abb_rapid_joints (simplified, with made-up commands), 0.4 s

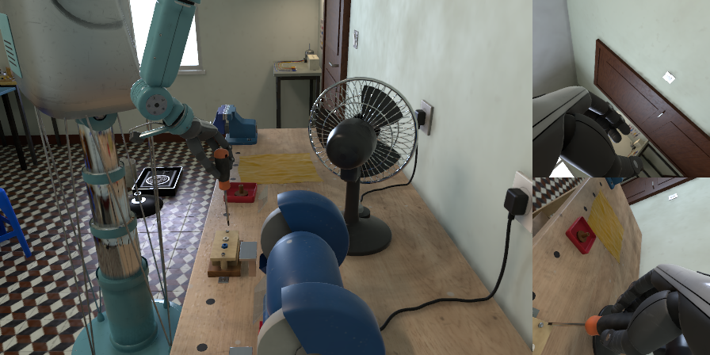R joints -41 105 -65 114 -79 -65 129, 116 -527 207, 26 -38 -89, 86 51 3, 22, tips 16 28 124, 20 64 125, 4 66 125. L joints 32 57 -98 118 -55 -94 114, 380 298 254, 71 25 -65, -64 -13 -75, 31, tips 15 -24 124, 21 -70 126, 4 -70 125. Torso joints 596. Base. Camera -322 -1303 577, 54 74 -41, 80 -59 -2
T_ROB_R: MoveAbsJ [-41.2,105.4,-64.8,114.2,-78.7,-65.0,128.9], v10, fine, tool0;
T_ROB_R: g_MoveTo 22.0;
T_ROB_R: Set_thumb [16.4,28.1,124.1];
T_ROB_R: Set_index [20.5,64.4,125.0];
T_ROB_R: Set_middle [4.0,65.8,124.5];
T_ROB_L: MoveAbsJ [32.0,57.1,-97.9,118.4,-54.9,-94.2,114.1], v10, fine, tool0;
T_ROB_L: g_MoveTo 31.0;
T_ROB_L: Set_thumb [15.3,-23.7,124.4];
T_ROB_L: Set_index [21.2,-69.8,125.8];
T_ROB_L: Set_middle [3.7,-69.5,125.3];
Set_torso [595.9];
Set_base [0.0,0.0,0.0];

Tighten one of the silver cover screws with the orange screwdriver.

T_ROB_R: MoveAbsJ [-46.1,105.6,-59.3,93.4,-121.5,-64.5,137.3], v300, fine, tool0;
T_ROB_R: g_MoveTo 7.4;
T_ROB_R: Set_thumb [16.4,47.1,119.1];
T_ROB_R: Set_index [20.2,53.5,121.7];
T_ROB_R: Set_middle [5.0,59.8,122.5];
T_ROB_L: MoveAbsJ [32.1,57.3,-97.9,118.6,-55.0,-94.2,114.0], v10, fine, tool0;
T_ROB_L: g_MoveTo 30.9;
T_ROB_L: Set_thumb [15.3,-23.8,124.4];
T_ROB_L: Set_index [21.0,-70.3,125.8];
T_ROB_L: Set_middle [3.8,-69.6,125.2];
Set_base [-0.1,-0.2,0.0];
